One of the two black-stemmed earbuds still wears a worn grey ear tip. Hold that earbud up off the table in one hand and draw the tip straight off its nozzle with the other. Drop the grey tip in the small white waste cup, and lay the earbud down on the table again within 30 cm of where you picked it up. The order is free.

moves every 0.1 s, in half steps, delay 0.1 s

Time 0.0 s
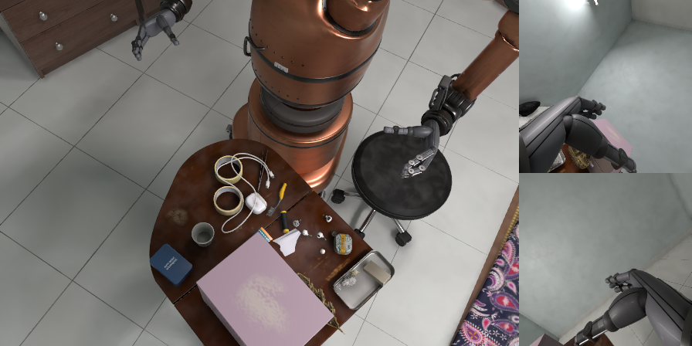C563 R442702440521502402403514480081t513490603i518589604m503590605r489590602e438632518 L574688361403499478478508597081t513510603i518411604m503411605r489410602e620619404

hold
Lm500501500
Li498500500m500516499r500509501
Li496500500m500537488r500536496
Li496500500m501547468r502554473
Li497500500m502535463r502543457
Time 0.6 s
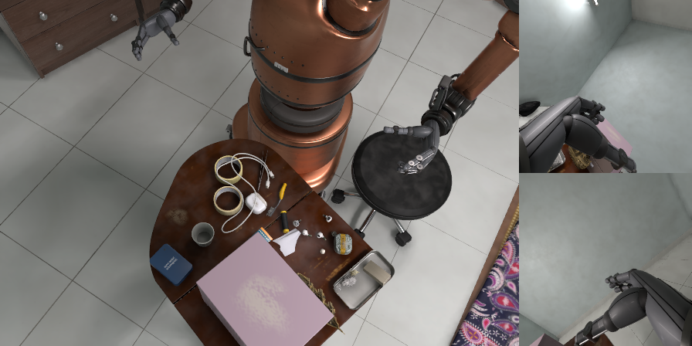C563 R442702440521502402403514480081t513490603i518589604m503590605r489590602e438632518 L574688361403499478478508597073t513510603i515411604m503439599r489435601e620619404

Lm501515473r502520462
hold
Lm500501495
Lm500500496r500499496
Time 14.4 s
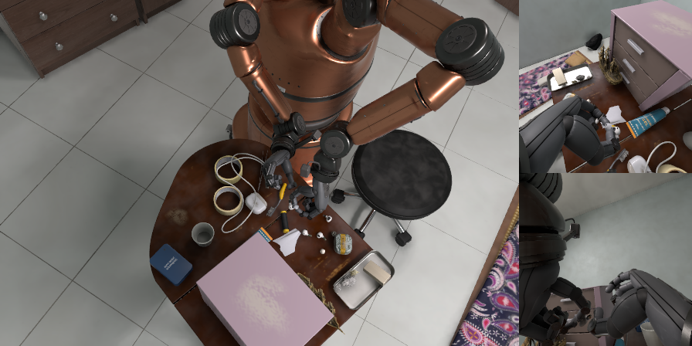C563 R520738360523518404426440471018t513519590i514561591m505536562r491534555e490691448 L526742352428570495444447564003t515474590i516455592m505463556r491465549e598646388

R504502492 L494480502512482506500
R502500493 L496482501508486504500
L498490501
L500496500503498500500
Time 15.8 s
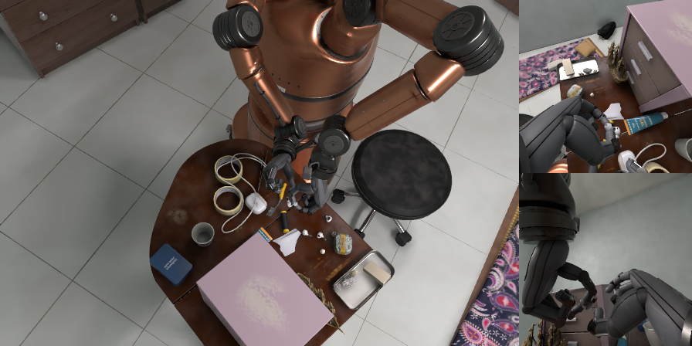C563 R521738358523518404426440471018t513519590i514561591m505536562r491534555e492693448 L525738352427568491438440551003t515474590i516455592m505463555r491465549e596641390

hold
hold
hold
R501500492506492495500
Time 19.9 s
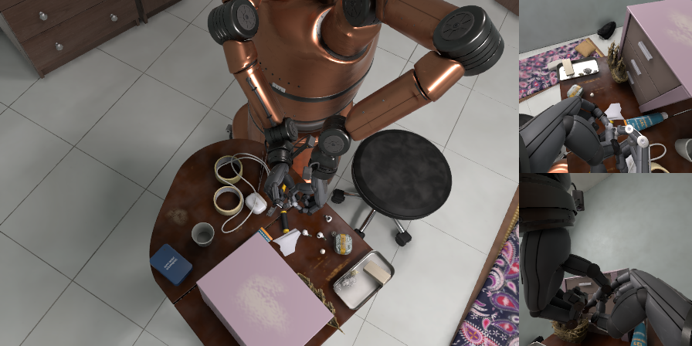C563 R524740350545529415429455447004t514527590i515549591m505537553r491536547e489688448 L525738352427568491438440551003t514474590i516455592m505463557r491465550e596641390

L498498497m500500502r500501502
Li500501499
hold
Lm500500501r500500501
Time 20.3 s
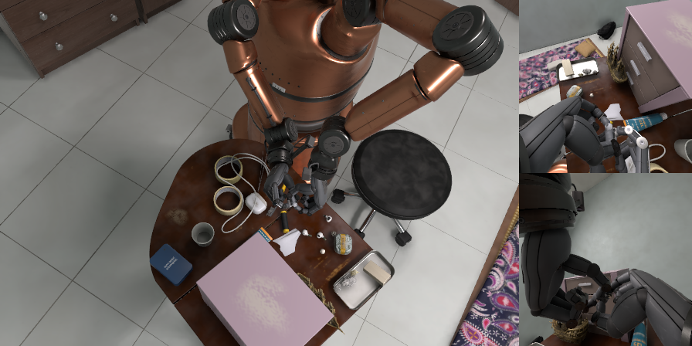C563 R524740350545529415429455447004t514527590i515549591m505537553r491536547e489688448 L525738351427568491438440551003t514474590i516454592m505463559r491466552e595640390

hold
Lt501498499i501504498
L499498498t501496499i501506497m500500498r500499498
Lt501496498i501507496r500500498
L502498499t501495498i501507496m500500497r500500498
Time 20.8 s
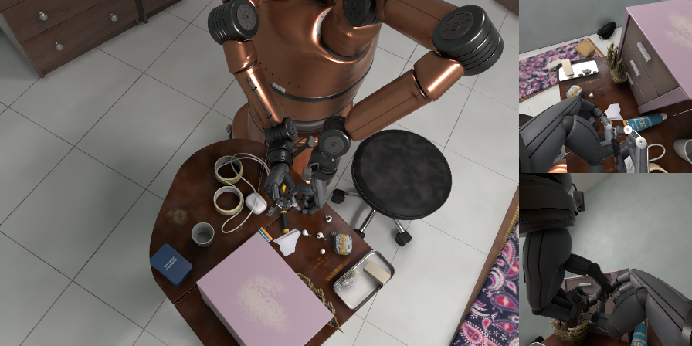C563 R524740350545529415429455447004t514527590i515549591m505537553r491536547e489688448 L525738351427568491438440551002t514474590i516455592m505463558r491466552e595640390

L504496499t501494498i501508496m500500497r500500498
L506496498r500500498
L506496498t502493497m500500498r500499498
L506496498t502492496i502509494m500500498r500499498
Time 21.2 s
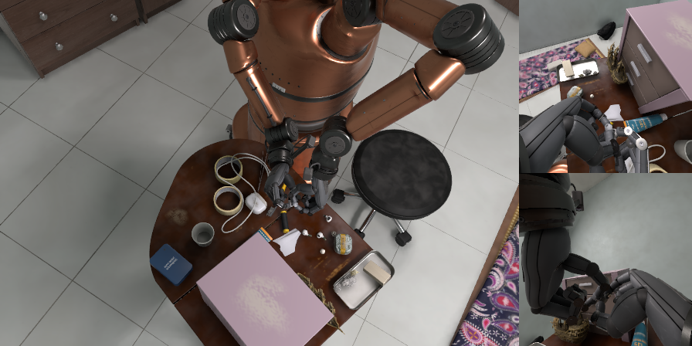C563 R524740350545529416429455446004t515527590i515549591m505537553r491536547e489688448 L526738351427568491438440551002t513474590i516456592m505463555r491466549e596640390

L507494497t502491496i502510494
L509494498m500499498r500499498
L510494497
Rt502512494i501493499m500501499 L509496498t501491497
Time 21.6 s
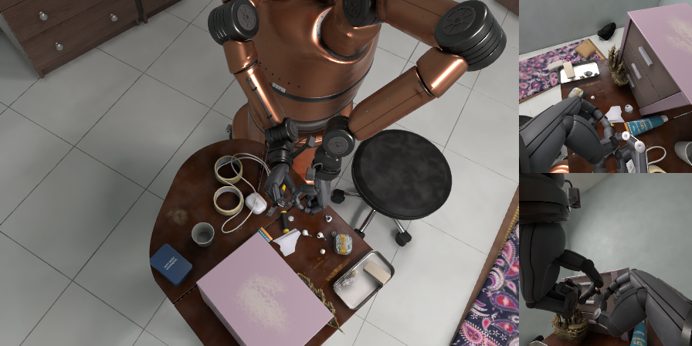C563 R524741350545529416429455446000t515533587i517542588m505537553r491536547e489688448 L527737350427568491438440551000t515470588i517461589m505463553r491464547e596639391

Rt501506498i501495498r500501499 L507496499i501505497
Rt500501503i500500503m500499510r500498508 Lt501491497i501506496
Rt500503502
Ri500500502 Lt501491496
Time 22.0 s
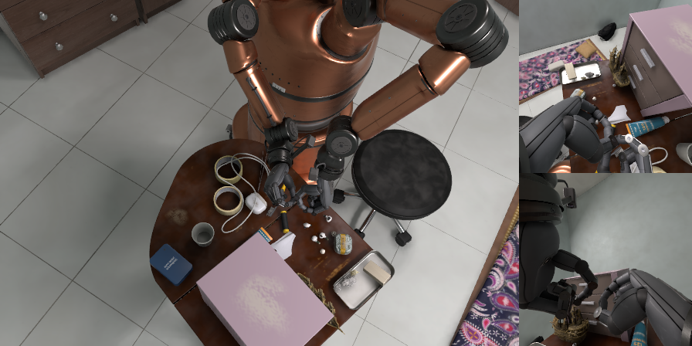C563 R524740350545529415429455447000t514533590i516542591m505536557r492534551e489688448 L528736350427568491438440551000t514468589i517460590m505462552r491464547e596638392

Rt500503498i500497498m500500502
Rt502510494i502490494m500500498r500500499 Lt501494497i501504497m500499499r500499499
Rt502508495i502491495m500500497r500500497 Lt501499500i499500500
Rt501503499i501497499m500500497 Li500499500m500500501r500500501
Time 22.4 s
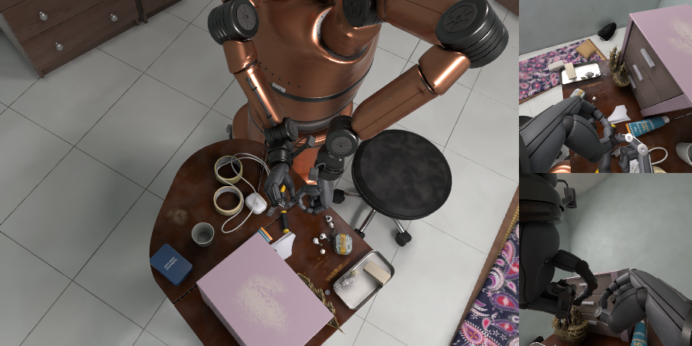C563 R524740350545529415429455447000t514534590i516542591m505536561r491534554e489688448 L528736350427568491438440551000t514468589i516460590m505462552r491463546e596638392

Rt501502499i501499499m500500497r500500498 Lm500501503r500501503
Rr500500498 Lt500499499m500501504r500502504
Rt501502498m500500498r500501498 Li500501499m500501503
R493496511t500500499i500500499r500501499 L509498498500498500500t500500499i500499500m500501502r500501502
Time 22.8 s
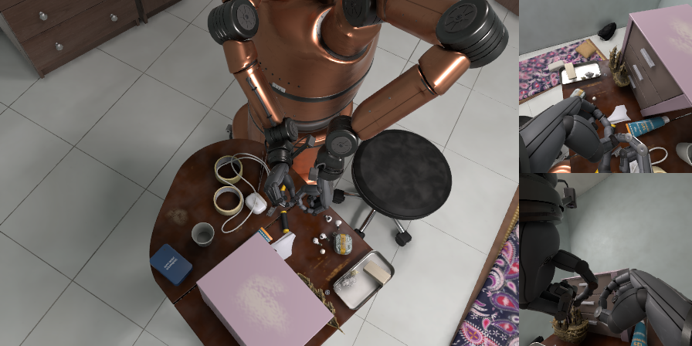C563 R524740350545529415429455447000t514534591i517543591m505536558r491534551e489688448 L528736350427568491438440551000t514468590i516458591m505463555r491465549e596638392

R482492529t500493500i499507500m500500502r500500502 L523494497500496497500t500505501i499493501m500501503r500501503
R472488551501502502500t499486501i498515501m500500505r500499504 L533496499501490494500t500509501i498486501m500500504r500501505
R459484571503508500500t499485500i497517500m500500505r500499504 L537504501501482489500t500511502i498485501m500500503
R448484582507516499500i498512500r500500503 L538512503500476484500m500500502r500500503
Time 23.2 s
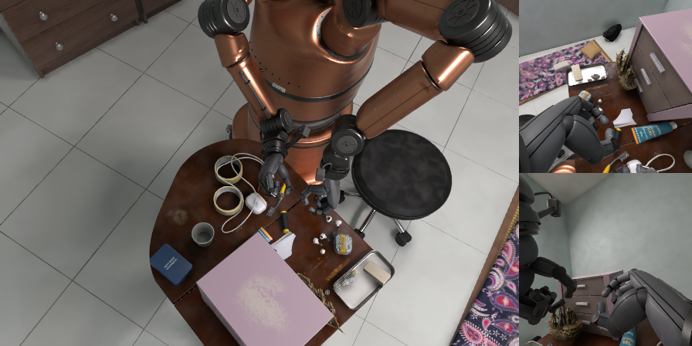C563 R519738358543530415428455447007t514525591i516553592m505536560r491534553e483684449 L533736350430570488434442547006t514474590i515449591m505464559r491466553e597636393

R445486585510522500500 L535516505501472482500t500504500m500500503
R445486588510526500500t500499500i499501500 L531518506501470482500
R445488588513530500500 L528520506501470482500
R445488585514532499500 L523520507501470482500
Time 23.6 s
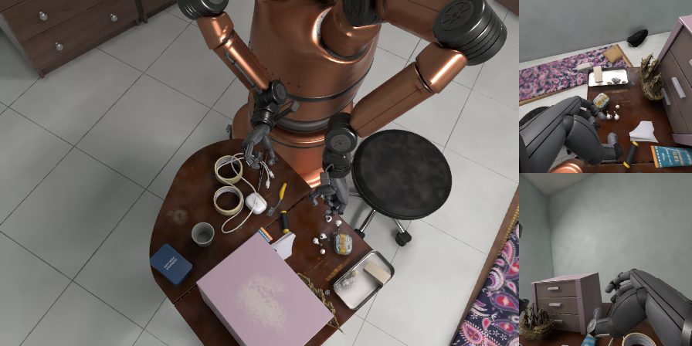C563 R507735377529536411419459458018t513518590i514561591m505536562r491534555e471676456 L541740350444579475418451531015t514480591i514441592m505464562r491466555e595636392

R448488582514534499500 L522518505502470480500
R447490581514534499500 L521520507502470480500e478528479
R446490579516534500500 L521520507501470482500
R447490581514534502500 L519522505501470482500
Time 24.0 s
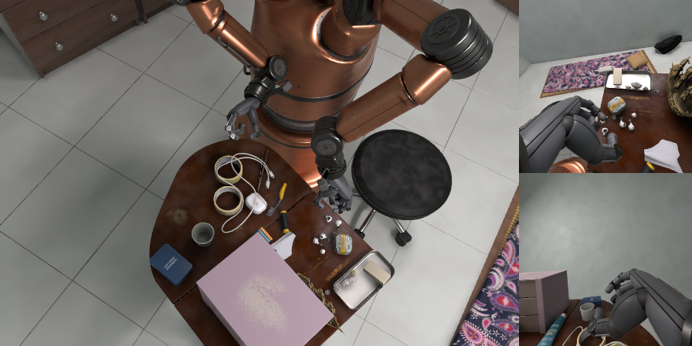C563 R494733395507546411411463474018t513518590i514561591m505536562r491534555e464671462 L547745351463586465407464510015t514480591i514441592m505463562r491466555e590641388

R445490582513534500500 L518522506501470482500
R444492581513530500500 L518522506501470482500
R447492575510526500500 L518524506501470482500
R454494565507520499500 L517526505502470480500
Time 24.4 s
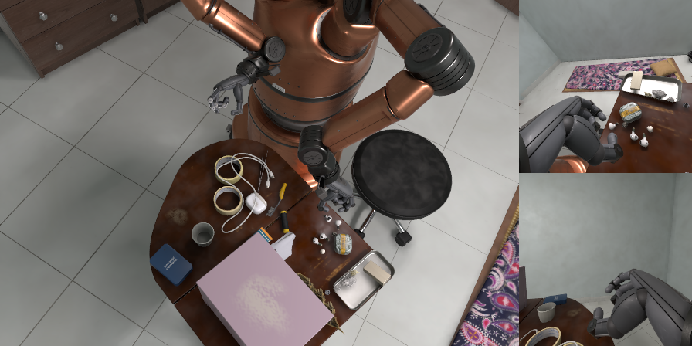C563 R482731412487554417407465492018t513518590i514561591m505536562r491534555e457668468 L552750352483590460403477489015t514480591i514441592m505463562r491466555e584647384

R463496553506514501500 L518528503502470480500
R473496534503508500500 L519530505501470482500
R488498514 L519534505501470482500
L519538505500472484500
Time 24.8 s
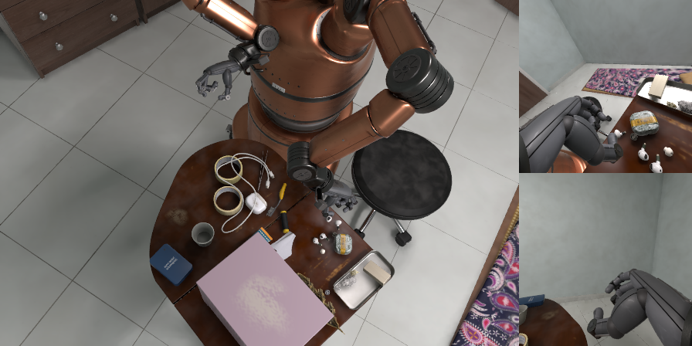C563 R474730422480557420406465499018t513518590i514561591m505536562r491534555e452666475 L556756354506591460406491466015t514480591i514441592m505463562r491466555e578656380

L517542505500476487500e486554488
L514542504501484492500
L510538503
L507526502499500498500
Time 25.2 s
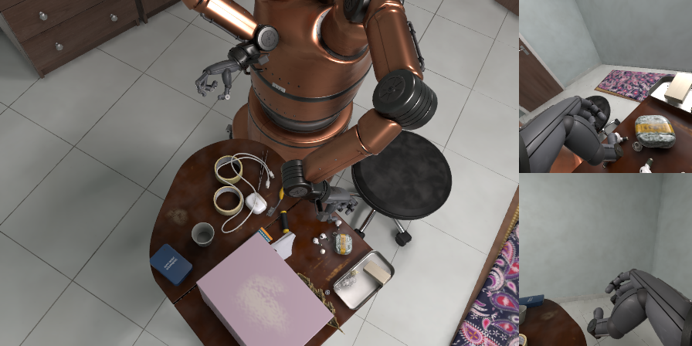C563 R474730422480557420406465499018t513518590i514561591m505536562r491534555e452666475 L560766354520591463412500452015t514480591i514441592m505463562r491466555e574667377

hold
hold
hold
hold
L497512500
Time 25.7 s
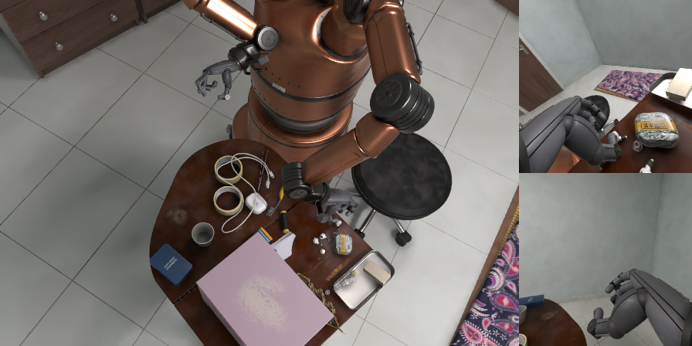C563 R474730422480557420406465499018t513518590i514561591m505536562r491534555e452666475 L561768355520590462412500453015t514480591i514441592m505463562r491466555e573670377

L496524498
L499526498
L500522497
L500518500
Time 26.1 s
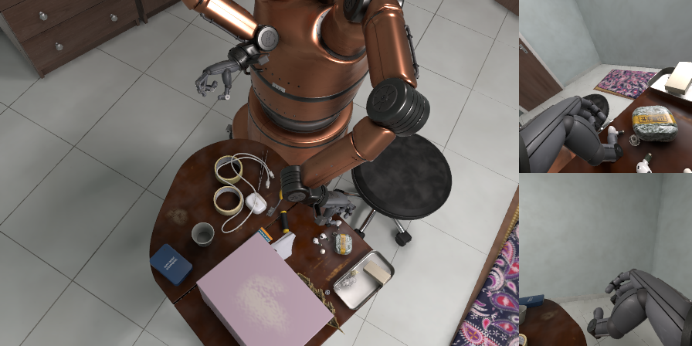C563 R474730422480557420406465499018t513518590i514561591m505536562r491534555e452666475 L560772354520590462412500453015t514480591i514441592m505463562r491466555e572673377

L500514500
hold
hold
hold
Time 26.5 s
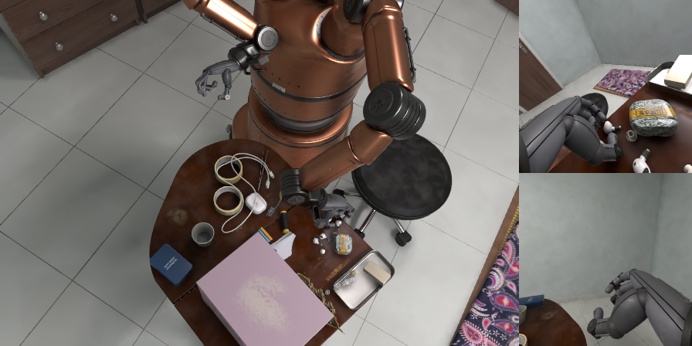C563 R474730422480557420406465499018t513518590i514561591m505536562r491534555e452666475 L560775354520590462412500453015t514480591i514441592m505463562r491466555e571676377

hold
Lt500495500i500505500
hold
Li501505500
Li501505500
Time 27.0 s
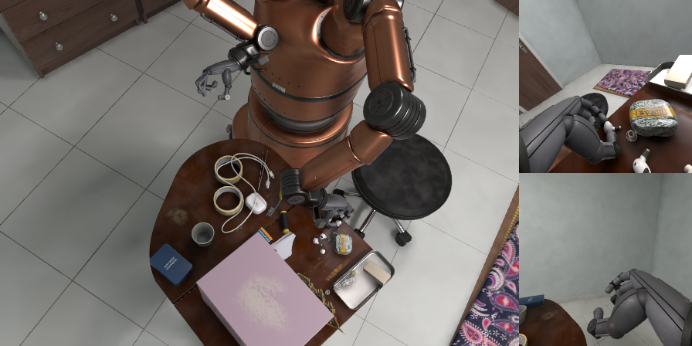C563 R474730422480557420406465499018t513518590i514561591m505536562r491534555e452666475 L560775354520590462412500453009t514476591i514445592m505463562r491466555e571676377

Lt500498500i500505500
Li500505500
Lt500497500i500501500
Lt500500499i500502499
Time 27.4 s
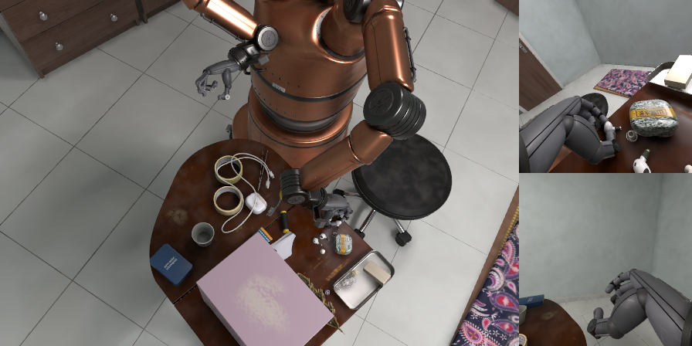C563 R474730422480557420406465499018t513518590i514561591m505536562r491534555e452666475 L560775354520590462412500453006t514475591i515450592m505463562r491466555e571676377

Lm500500498r500500498
Lt501498499i501504498m500500497
Lr500500497
Lm500500498
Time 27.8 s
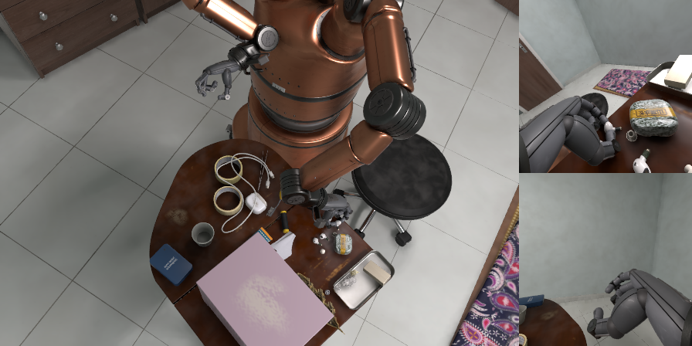C563 R474730422480557420406465499018t513518590i514561591m505536562r491534555e452666475 L560775354520590462412500453006t515475591i515450592m505463560r491466554e571676377

Lm500500498r500499498
hold
L500492500
L498484501
L493472503
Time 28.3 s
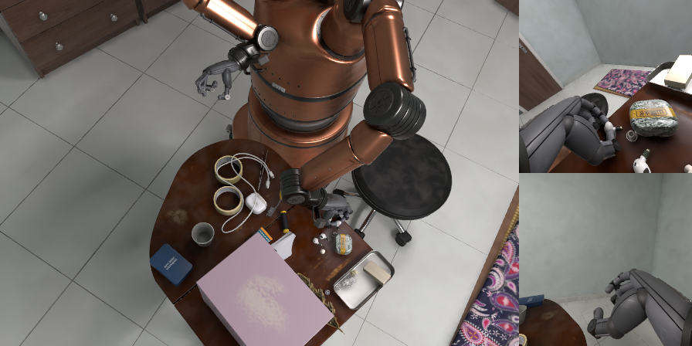C563 R474730422480557420406465499018t513518590i514561591m505536562r491534555e452666475 L560774354520590462412500453006t515475591i515450592m505463558r491465551e572676377

L484464505
L469464512
L453470517e478488502
L443484522e470504501
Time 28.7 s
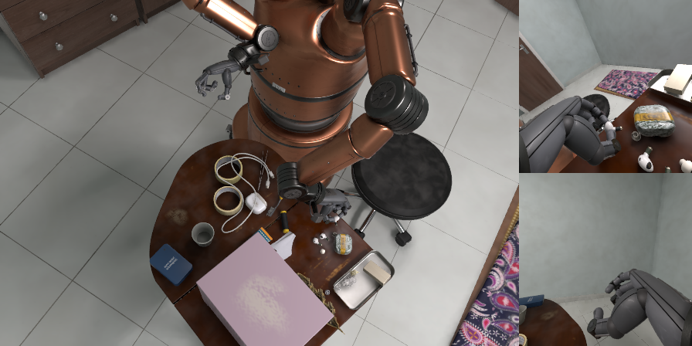C563 R474730422480557420406465499018t513518590i514561591m505536562r491534555e452666475 L556768356520590462412500453005t515475591i515450592m505463558r491465551e570671377

L442502523e460518501
L449520520e463528502
L461532516
L476534509
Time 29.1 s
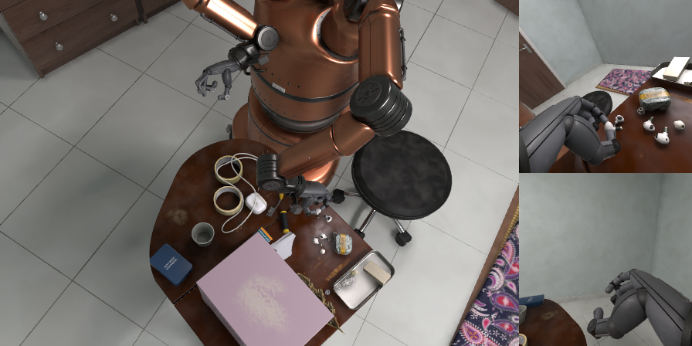C563 R474730422480557420406465499018t513518590i514561591m505536562r491534555e452666475 L544768360520590462412500453005t515475591i515450592m505463558r491465551e563674377

R501500502 L487532506
L495522504
L498512501
hold
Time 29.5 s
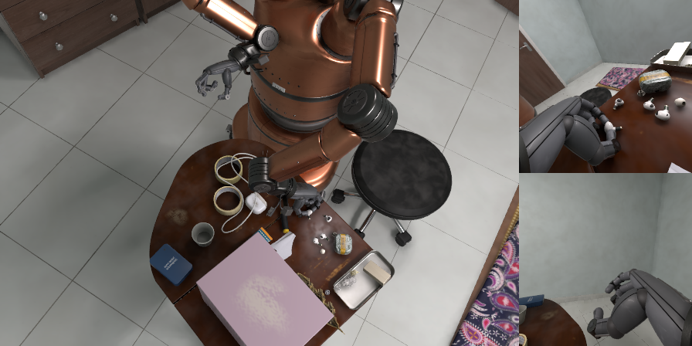C563 R474730422480557420406465499018t513518590i514561591m505536562r491534555e452666475 L541774362520590463412500453005t515475591i515450592m505463558r491465551e559680378

hold
L500500500
hold
Lt499498499i500502499
Lt500499500i500501500
Lt500501500i500499500
Lt500504500i500497500
Lt500506501i500494500
Lt499511500i499486500m500500502r500501502
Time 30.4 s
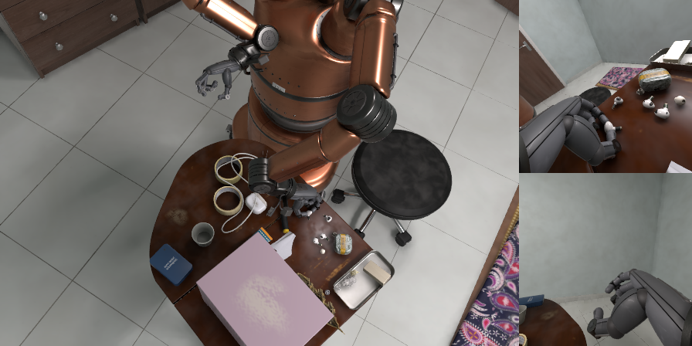C563 R474730422480557420406465499018t513518590i514561591m505536562r491534555e452666475 L541775362520591463412500453007t515476591i515449592m505463558r491465551e558680378

Lt499507500m500500503r500501503
Li499493499m500500504r500501503
Li499498499r500500502
hold
